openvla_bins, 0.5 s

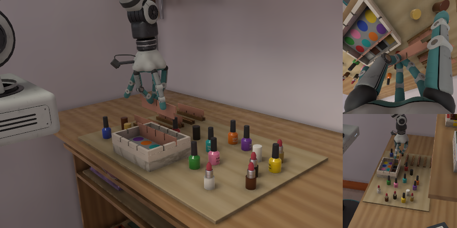R -56 -47 1056, 10 95 31, 78 -27 57, 1, tips 0 -8 146, 100 -32 140, 7 7 147, -5 7 149, -90 -30 144. Base. Camera 1270, -5 -95 -30

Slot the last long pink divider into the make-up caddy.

102 161 61 126 128 127 0 128 128 128 128 128 128 128 128 128 128 128 128 128 128 128 128 128 128
